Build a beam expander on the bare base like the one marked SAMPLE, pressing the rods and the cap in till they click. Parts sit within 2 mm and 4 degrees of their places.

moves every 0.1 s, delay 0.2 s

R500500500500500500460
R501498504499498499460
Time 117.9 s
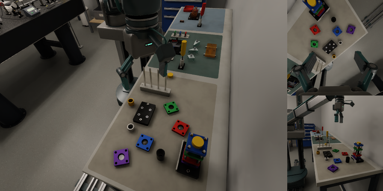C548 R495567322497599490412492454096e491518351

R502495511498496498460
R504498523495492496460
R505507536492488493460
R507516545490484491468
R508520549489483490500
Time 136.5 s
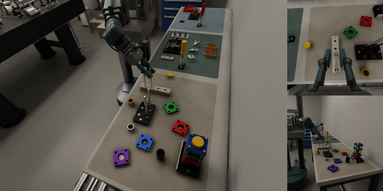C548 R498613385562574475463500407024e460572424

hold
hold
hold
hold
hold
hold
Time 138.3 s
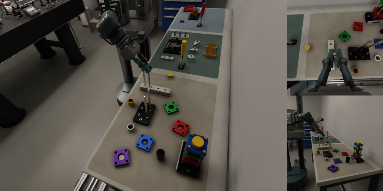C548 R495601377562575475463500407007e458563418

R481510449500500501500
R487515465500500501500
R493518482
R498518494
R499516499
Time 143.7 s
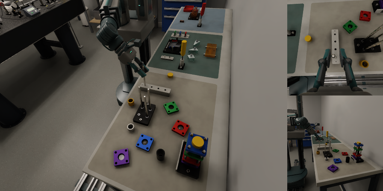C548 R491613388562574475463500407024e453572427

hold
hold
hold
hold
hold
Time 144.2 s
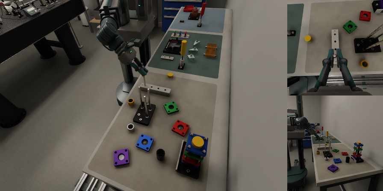C548 R491613388562574475463500407007e453572427

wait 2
R499490501
R499479500
R499470499
R497467495
R488469481
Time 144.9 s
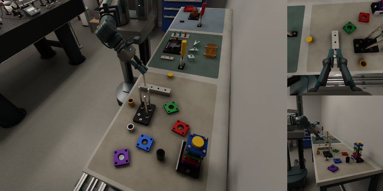C548 R490609388562575475463500407006e453570427

R479473465500500500500
R474478451
R475482444500500501500
R485483440
R496485439500500501500
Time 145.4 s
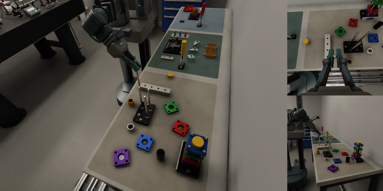C548 R483597375562575475463500407006e448559417

R506492441500500501500
R511504447
R511522460500500501500
R508536474
R504539487
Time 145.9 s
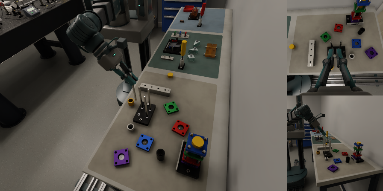C548 R482594350561576476463500407006e447554390

R501533495
R500524500
R500519501
R500513500
R500509500
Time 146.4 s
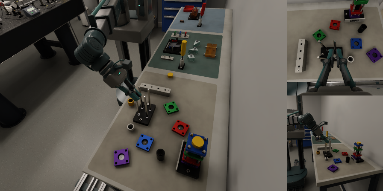C548 R484608345560576476463500407006e448566384

R500505500
hold
hold
R500501499
R500499500
R500498500
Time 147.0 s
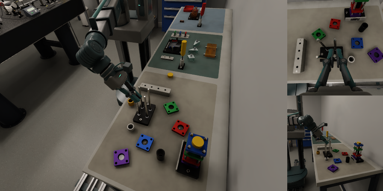C548 R484610345561576476463500407006e448569384

R500498501
R500499501
R500502501
R500503500
R500504500
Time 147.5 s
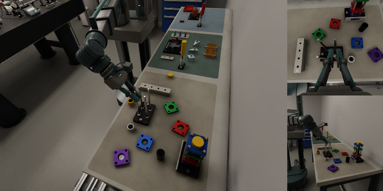C548 R484610345560576476463500407006e448568384

hold
hold
R500501500
R500498500
hold
R499498499
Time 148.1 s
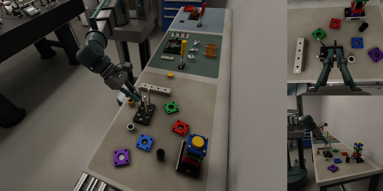C548 R484610345561576476463500407006e448569384

R499500499
R499502499
R500503500
R500503500
R500503500
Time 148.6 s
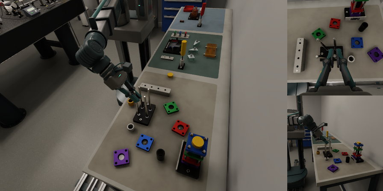C548 R483610345560576476463500407006e448568384

hold
hold
hold
R500504500
R500509500
R500510500
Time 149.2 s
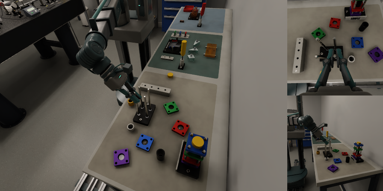C548 R483611345560576476463500407006e448569384

R500507500
R500507500
R500508500
hold
hold
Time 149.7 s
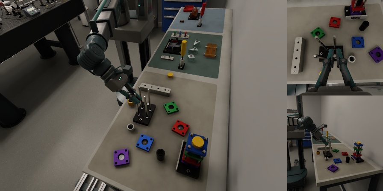C548 R483613345561576475463500407006e448571384

R500503500501500501500
R500500500
R500499500
hold
hold
R499499501500500501517
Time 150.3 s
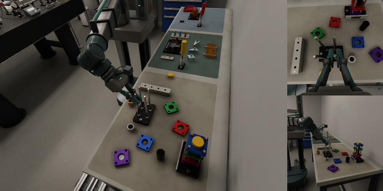C548 R483613345561576476463500407006e448571384

hold
hold
R500499500
hold
hold
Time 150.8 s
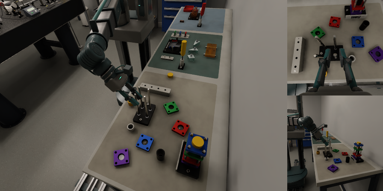C548 R483613345560576476463500407023e448571384

R497497501500499500500
R490493503500498499500
R478494506500494498500
R464501509500488498500
R456511507500484497500
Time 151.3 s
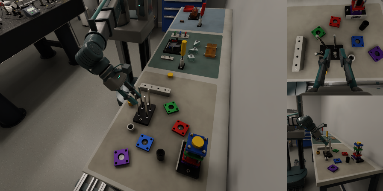C548 R481611346561576477464500407023e447570384

R456518502500482497500
R468523490500482497525
R485526476500482497500
R501527464500482497500
R513525458500482497500
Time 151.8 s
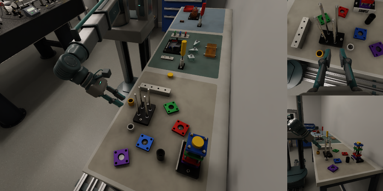C548 R465617347568573492488500401024e430575378

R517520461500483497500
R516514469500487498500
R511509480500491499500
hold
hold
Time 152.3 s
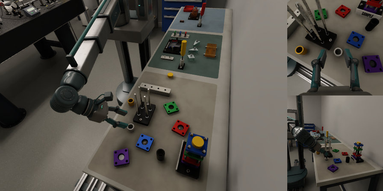C548 R469627330571570509513500401048e430585352

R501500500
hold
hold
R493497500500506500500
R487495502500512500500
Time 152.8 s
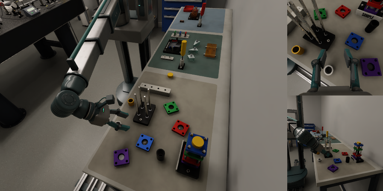C548 R470627329571570511515500401048e432586348

R482495505500518499500
R481499507500521499500
R480502508500523500500
R481504509500524500500
R482504510500523500500
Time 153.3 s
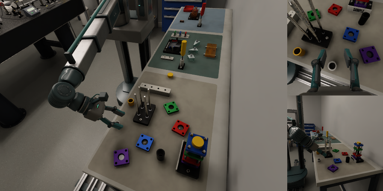C548 R464626331572569495493500400048e427585356

R484504509499521500500
R489503506499514500500
hold
hold
hold
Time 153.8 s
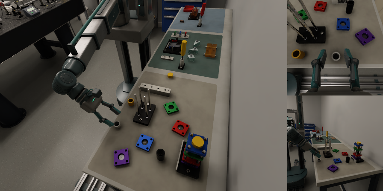C548 R458628335567569474464500407048e423587374

hold
R501509499
R503517498
R503521497
R502519498
R500515499
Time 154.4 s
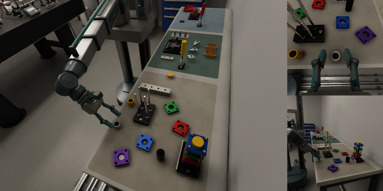C548 R458631334567569474464500407048e423589374

R500511500
R500506500501500501500
hold
hold
R500500500500500500460
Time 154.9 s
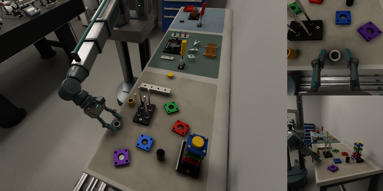C548 R458637334567570474464500407048e423595373

R500500500500500500460
R500500500500500500460
hold
R500500500500500500460
R500500500500500500470
hold
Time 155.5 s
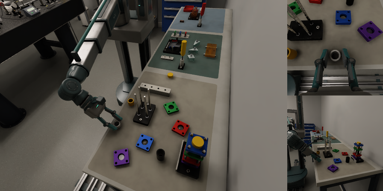C548 R458637334567570474464500407030e423594373

hold
R500499500
R500494498
R501488494
R503485480
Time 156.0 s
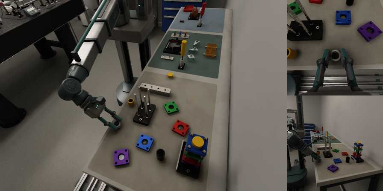C548 R458637334567570474464500407029e423594373

R505487464
R507490451
R507493445
R508495446
R507496450
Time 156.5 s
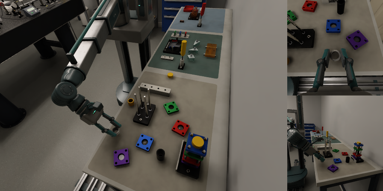C548 R460631321567570475464500407029e424590362

R506497460
R504498471
R502499484
hold
hold
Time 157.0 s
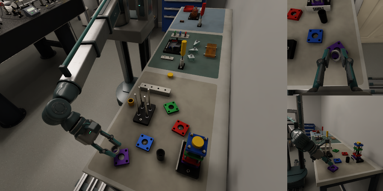C548 R462630302567570474464500407029e426589342

hold
R508503497
R514506495
R514509495
R508509497
R503508499
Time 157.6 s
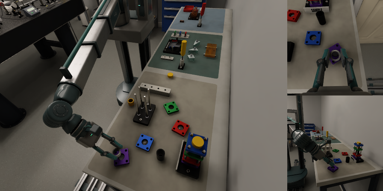C548 R464631300567570474464500407029e428589340

R502507499
R501507500
R500507500
R500505500
hold
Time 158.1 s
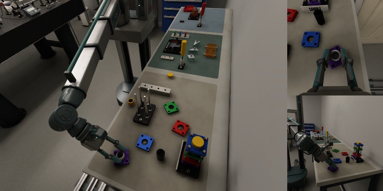C548 R466634299567570474464500407029e430593339

hold
R500501500500500500514
hold
hold
hold
hold
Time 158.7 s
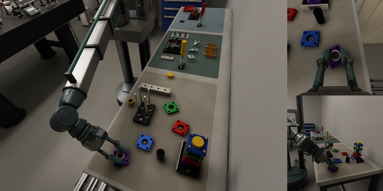C548 R466635299567570474464500407029e430594339

R500500500
R499497500500499500530
R497492501500497500500
R495488501500492500500
R494488501500487500500
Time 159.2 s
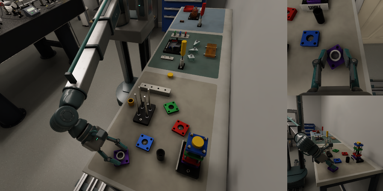C548 R466635299567570474464500407048e430594339

R494491500500483500500
R494493499500481500500
R493494498500480500500
R493494497500480500500
R493495497500481500500
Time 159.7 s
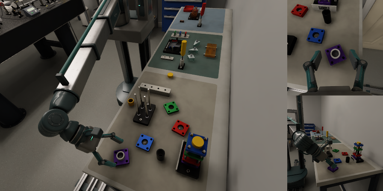C548 R464631300571570488483500402073e426590332

R493495497500481500500
R494496497500484500500
hold
hold
hold
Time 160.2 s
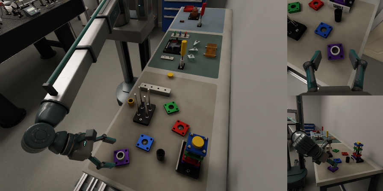C548 R461629298571570508512500401073e423588319

hold
hold
R506509501
R511518502
R511525502
R507524501
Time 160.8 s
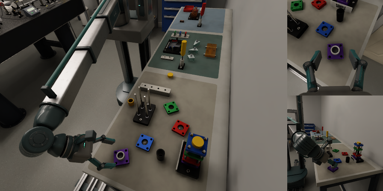C548 R462630298571570510515500401073e423588317

R503519501
R501513500
R500507500
hold
hold
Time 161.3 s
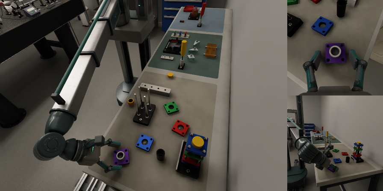C548 R464638299571570510515500401073e426596318

R500500500500499500460
R500500500500499500460
R500500500500500500460
R500500500500500500460
R500500500500500500460
